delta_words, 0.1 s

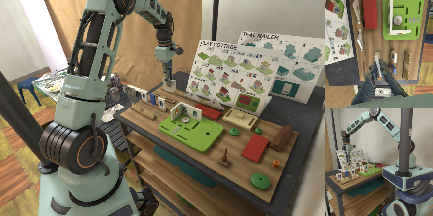R -16 446 805, 1 100 1, -47 1 -88, 8. Base. Camera 598, -7 61 79, 99 11 0

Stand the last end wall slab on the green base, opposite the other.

R right 11 up 19 near 24 ccw 9 close 8
